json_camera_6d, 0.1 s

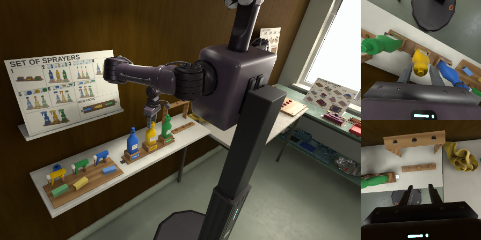R 106 -127 1424, -26 74 62, 71 -29 64, 40. L -164 21 1241, -13 84 53, -40 45 -80, 46. Base. Camera 1691, 13 -84 -53
{"right": {"position": [0.106, -0.127, 1.424], "rotation": [-0.655, -0.607, 0.449, 0.711, -0.294, 0.639], "gripper": 0.040}, "left": {"position": [-0.164, 0.021, 1.241], "rotation": [0.908, 0.316, -0.275, -0.399, 0.449, -0.799], "gripper": 0.046}, "base": [0.000, 0.000, 0.000]}

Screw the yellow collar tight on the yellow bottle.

{"right": {"position": [0.106, -0.127, 1.424], "rotation": [-0.656, -0.606, 0.449, 0.711, -0.296, 0.638], "gripper": 0.040}, "left": {"position": [-0.165, 0.022, 1.241], "rotation": [0.990, 0.084, 0.111, 0.048, 0.542, -0.839], "gripper": 0.046}, "base": [0.000, 0.000, 0.000]}
